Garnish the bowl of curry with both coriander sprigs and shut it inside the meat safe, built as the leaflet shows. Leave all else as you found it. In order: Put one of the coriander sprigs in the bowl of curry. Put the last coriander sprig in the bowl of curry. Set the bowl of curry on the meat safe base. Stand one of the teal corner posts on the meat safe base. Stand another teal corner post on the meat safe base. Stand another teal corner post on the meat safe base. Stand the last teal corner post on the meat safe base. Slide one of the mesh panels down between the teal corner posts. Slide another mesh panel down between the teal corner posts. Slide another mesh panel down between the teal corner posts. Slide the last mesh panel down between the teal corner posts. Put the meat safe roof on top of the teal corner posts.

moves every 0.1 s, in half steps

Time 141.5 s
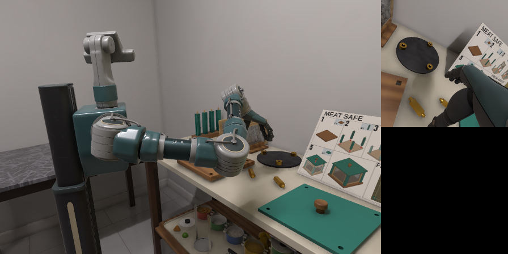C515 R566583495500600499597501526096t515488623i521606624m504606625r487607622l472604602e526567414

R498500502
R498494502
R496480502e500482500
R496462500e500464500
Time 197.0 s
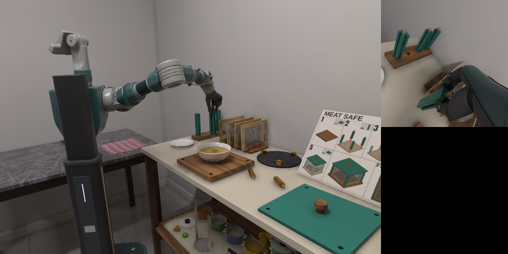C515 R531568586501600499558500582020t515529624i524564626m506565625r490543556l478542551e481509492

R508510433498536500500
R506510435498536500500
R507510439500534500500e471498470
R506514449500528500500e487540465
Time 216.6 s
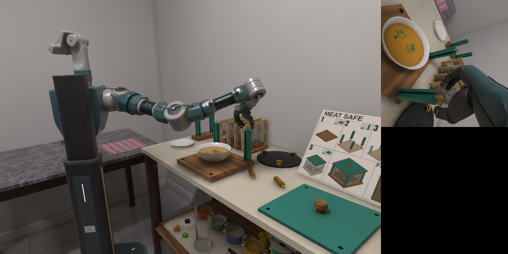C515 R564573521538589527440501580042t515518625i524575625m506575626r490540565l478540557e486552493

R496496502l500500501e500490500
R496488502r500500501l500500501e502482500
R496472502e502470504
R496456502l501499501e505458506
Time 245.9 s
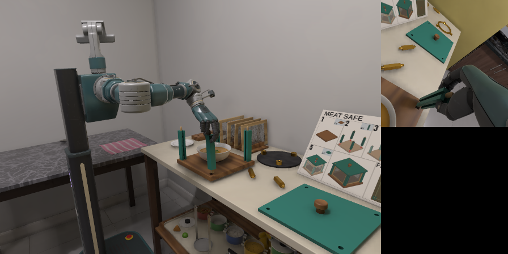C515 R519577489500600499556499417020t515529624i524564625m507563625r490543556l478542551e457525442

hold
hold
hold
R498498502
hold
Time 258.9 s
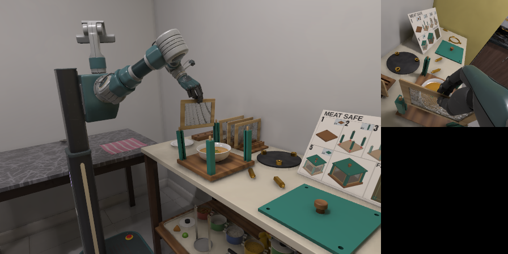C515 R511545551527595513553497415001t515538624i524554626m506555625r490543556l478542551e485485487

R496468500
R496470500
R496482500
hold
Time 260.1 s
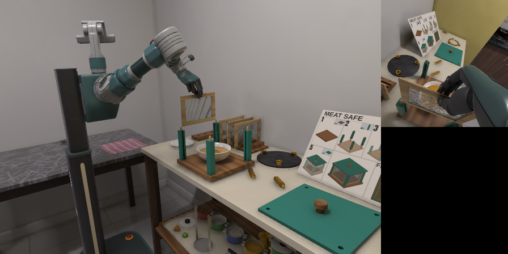C515 R511539551528595513553496415001t515538624i524554626m506555625r490543556l478542551e484483487

R496520502e504502504
R498528502e506506499
R498522500e504506502
R496518500
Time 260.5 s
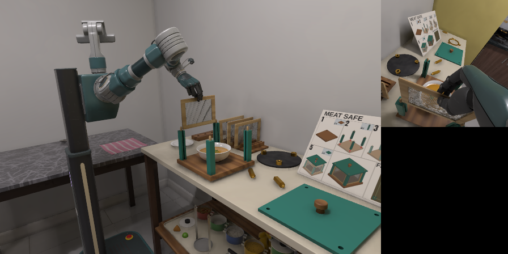C515 R511544551529595512553495415001t515538624i524554626m506555625r490543556l478542551e485483488

R496514500
hold
hold
hold
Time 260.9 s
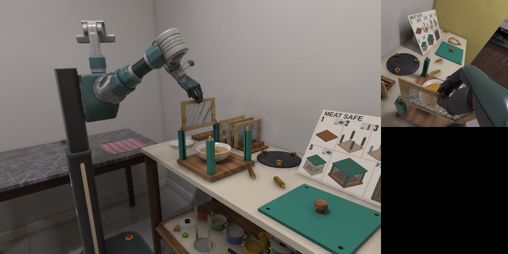C515 R511546551529595512553495415001t515538624i524554626m506555625r490543556l478542551e486484488

R496512500
R496530500
R498552500
R498566502
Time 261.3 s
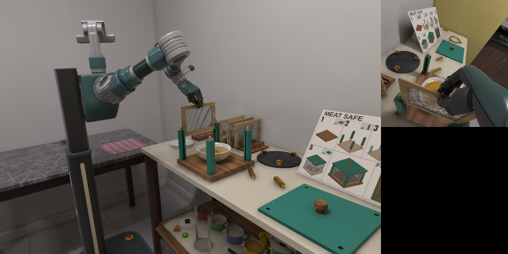C515 R511554551529595512553495415001t515538624i524554626m506555625r490543556l478542551e487486489

R496576500e520526516
R496580500e520526518
R496580500e522538518
R496576500e527564508
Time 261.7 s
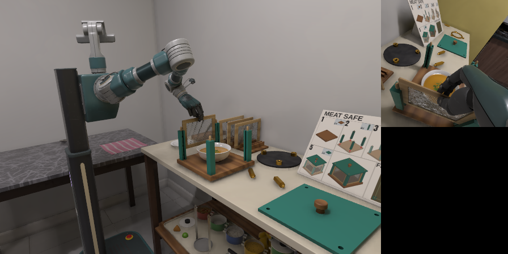C515 R511571551529595512553495415001t515538624i524554626m506555625r490543556l478542551e492493494

R496564500e526578496
R498550500e519574492
R498536500e511556493
R496524500e507538491
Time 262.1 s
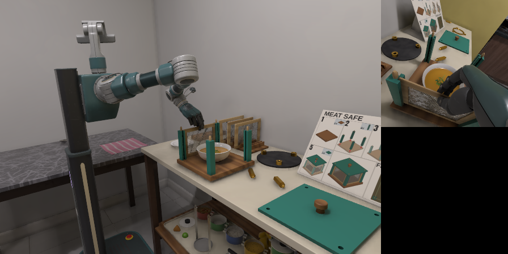C515 R511581551529595512553495415001t515538624i524554626m506555625r490543556l478542551e496507494

R496510500
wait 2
Rt502512496i498492497m499494497
R498498500t501504499i499497499m500498499
Rt500499500i500501500m500501500
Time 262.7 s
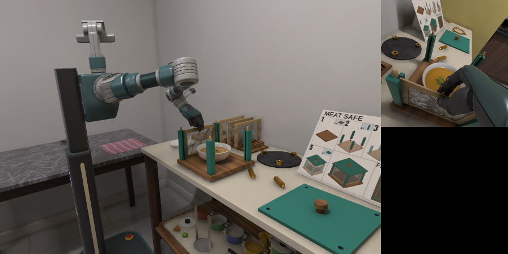C515 R511582551529595512553495415002t515538624i523554626m506555625r490543556l478542551e497509493

R498494500t500499500i500502500
R498482502t500498500i500502500m500502500
R500466502t500498500i500502500m500503500
R513448509t500495500i500507500m500506500r500499501l500499501
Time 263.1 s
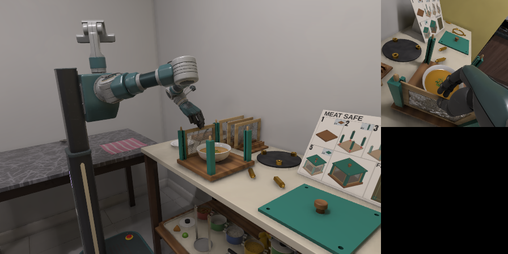C515 R511577552529595512553495415007t515535624i524557626m506558626r490543556l478542551e496508492

R530436517t500491500i500510500m500509500r500499502l501498503
R555440531502500502500t500493500r500498506l500498505e495472507
R574452542r500499504l500499503
R584464547l500500502
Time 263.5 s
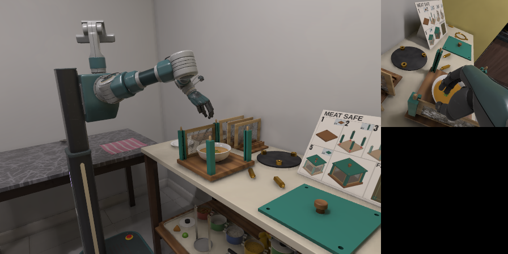C515 R524566558528595513553497415023t515528624i523566626m506566626r490541561l478539555e495502494

R586472547502498500500r500498503l501500502
R586482547r500498503e508494541
R588492546r500499503e508496549
R589504548502498498500r500500502l500500502e511506557
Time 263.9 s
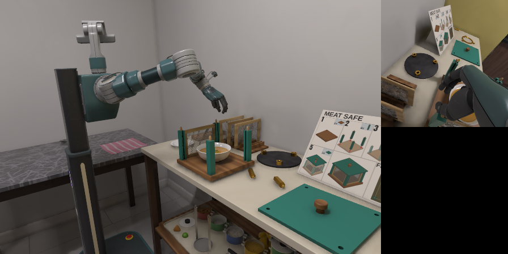C515 R544563568527595514553498415024t515527624i524566626m506566626r490539564l479539557e497501503

R589516548502498500500e511514559
R586522547502498500500r500501502l500500502
R586528547
R584532545502498498500
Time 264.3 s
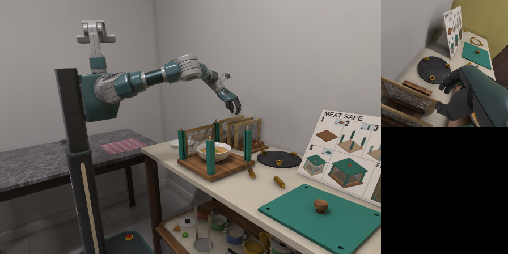C515 R563568578526595515554499416024t515527624i524566626m506566626r490540566l479539559e499505517

R582536545502498500500
R576534542e498542587
R567532536e492542587
R549524528
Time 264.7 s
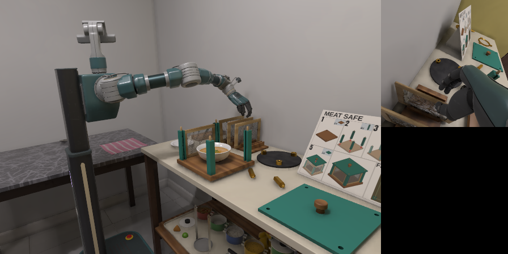C515 R578575586525596516555500416024t515527624i524566626m506566626r490540566l479539559e499513534

R530518517500498498500
R513508507
hold
hold
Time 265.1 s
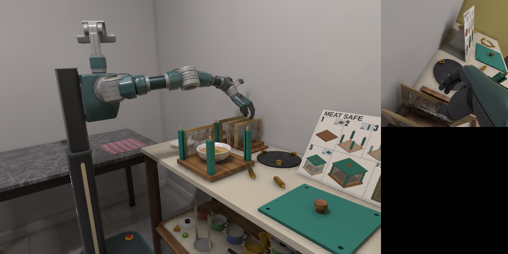C515 R582577587525595516556500417024t515527624i524566626m506566626r490540566l479539559e498517540

hold
R496508502
R496520502
R494532503
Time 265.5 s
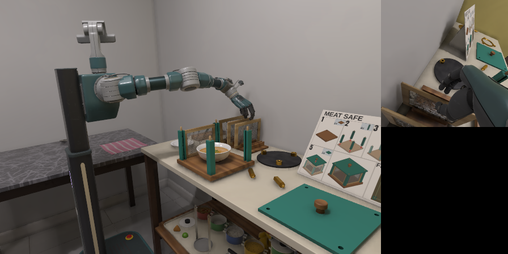C515 R582579588525595516556500417024t515527624i524566626m506566626r490540566l479539559e498518541

R494536501
R496532500
R496522500
R496512500
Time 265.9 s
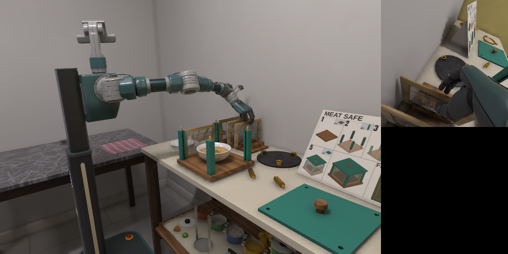C515 R581586588525595516556500417024t515527624i524566626m506566626r490540566l479539559e498522541

R496502498
hold
hold
hold
hold
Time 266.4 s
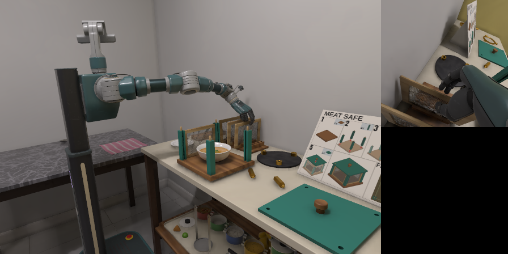C515 R581586588525595516556500417024t515527624i524566626m506566626r490540566l479539559e498522541

hold
R494496501
hold
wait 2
Rt500505500i500493500m500494500
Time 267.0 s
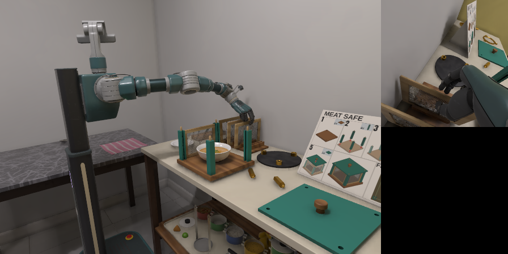C515 R581586588525595516556500417024t515527624i524566626m506566626r490540566l479539559e498522541

hold
Rt500505500i500493499m500494500
Rt500504500i500492499m500494499
Rt500504500m500494500
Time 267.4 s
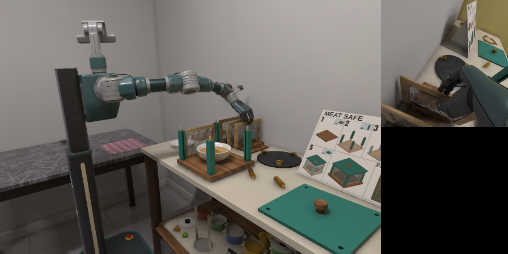C515 R581586588525595516556500417011t515533624i524558625m506559625r490540566l479539559e498522541

Rt500504500i500495500m500495500
Rt500505500i500495500m500495500
Rt500501500i500498500m500497500
Rt500506497i499497498m500497498r500500499
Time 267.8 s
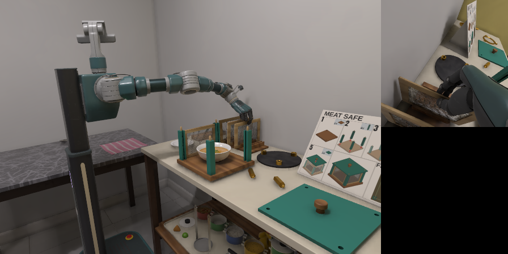C515 R581586588525595516556500417003t515535625i524553626m507554626r490540566l479539559e498522541

Rt501513495i498495497m499495497r500500497l500500497
Rt502518493i498493497m499494496l501500497
Ri498493497r500500497
R496488498i498492497m500493496r500500497l501501498
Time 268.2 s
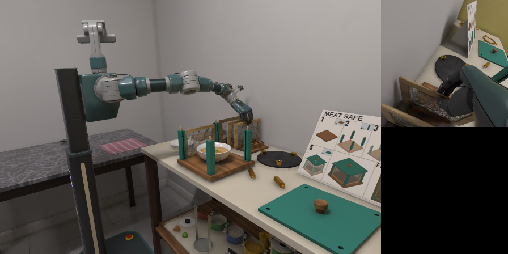C515 R581586588525595516556500417001t515537624i523553625m506553625r491540563l479539557e498522541

R496472498t502515495l500500498
R496448498r500500497l500500498
R494426499502498500500r500500497l500500498e501462494
R489412489500490500500e501446462
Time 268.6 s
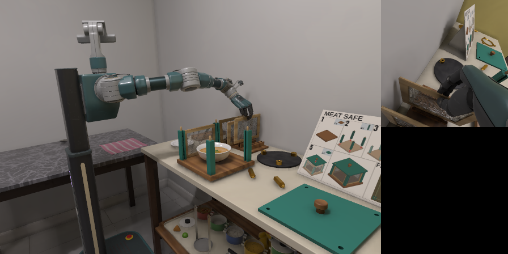C515 R581576588525595517556500417001t515537624i523553625m507553625r491540560l479540554e498517539

R480406474500476498500r499501497l500501498e507436425
R473406462500466498500
R470408458500462500500
R471410462500460500500r500501499l500501499
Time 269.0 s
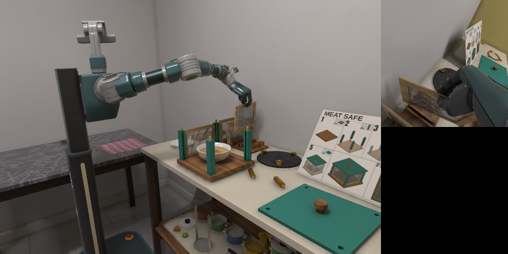C515 R577557581522595522572499431001t515537624i523553625m507553625r490541557l478541552e499504520

R471416464500460498500
R469428465500462498500e485476415
R471444462500462498500r500502499e483484419
R471460462500462498500
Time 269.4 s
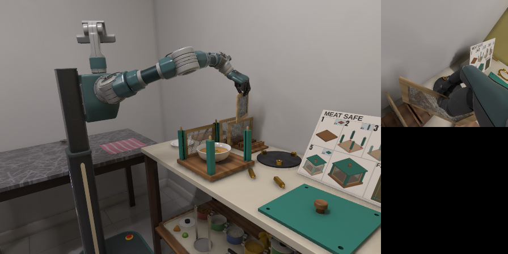C515 R571542574516595527589498454001t515537624i523553625m507553625r490542556l478542552e496498501

R470474460500462498500
R473482462500462500500
R473482462500462500500
R471482462500462498500
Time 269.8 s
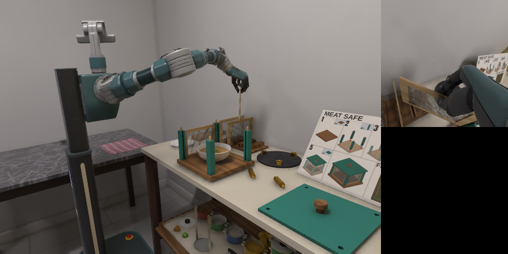C515 R565538566508595531598498480001t515537624i523553625m507553625r490543556l478542551e492501485

R471482462500462498500
R471482462500462498500
R471482464500460498500
R471484464500460498500
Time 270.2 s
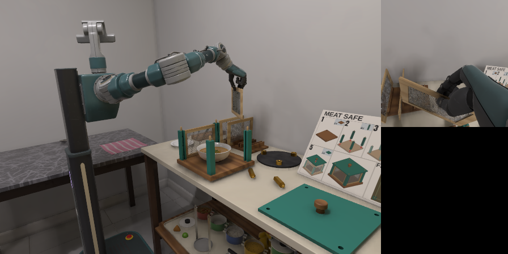C515 R559534558501595532600496509001t515537624i523553625m507553625r490543556l478542551e487506473

R473484464500462498500
R473486462498462498500
R471490462498462498500
R473494466500464500500
